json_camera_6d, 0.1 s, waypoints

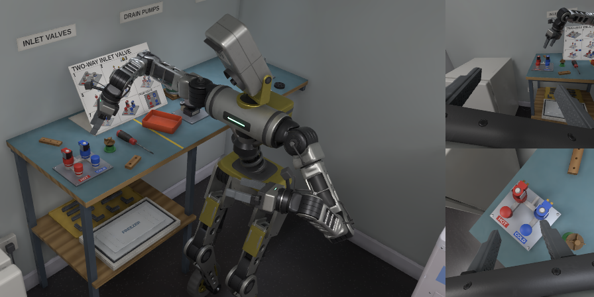R -468 -80 1757, -53 76 37, -21 -54 81, 60. L 42 108 1353, -92 -23 33, 37 -18 91, 110. Base. Camera 1154, 8 -82 -57
{"right": {"position": [-0.468, -0.080, 1.757], "rotation": [-0.818, -0.356, -0.452, -0.214, -0.541, 0.813], "gripper": 0.060}, "left": {"position": [0.042, 0.108, 1.353], "rotation": [0.155, -0.955, -0.252, 0.371, -0.180, 0.911], "gripper": 0.110}, "base": [0.000, 0.000, 0.000]}

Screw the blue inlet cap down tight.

{"right": {"position": [-0.468, -0.083, 1.755], "rotation": [-0.791, -0.333, -0.513, -0.271, -0.562, 0.782], "gripper": 0.060}, "left": {"position": [0.043, 0.108, 1.354], "rotation": [0.155, -0.955, -0.252, 0.371, -0.181, 0.911], "gripper": 0.110}, "base": [0.000, 0.000, 0.000]}
